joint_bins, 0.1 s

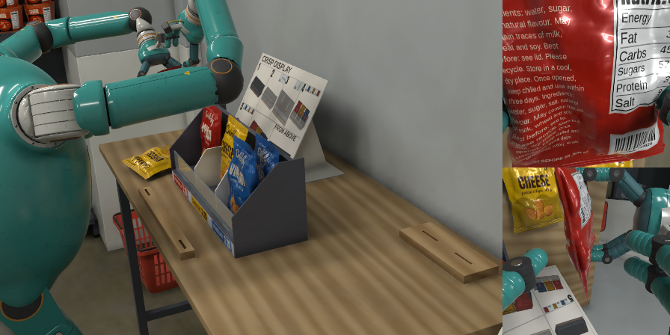R joints 93 43 -41 90 107 -79 -20, 472 47 310, -1 70 -72, 1 72 70, 60, tips 0 -39 145, 12 38 147, -12 38 147. L joints 86 72 -62 94 -47 71 -144, 476 133 204, -9 -69 -72, -100 5 7, 95, tips 0 61 145, 12 -51 147, -12 -51 147. Torso joints 473. Base. Camera -401 -1499 672, 53 76 -36, 80 -59 -7

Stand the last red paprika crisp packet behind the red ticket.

128 125 121 128 126 134 128 123 128 128 128 128 128 128 128 128 128 128 128 128 128 128 128 128 161 128 128 128 128 128 128 128 128 128 128 128 128 128
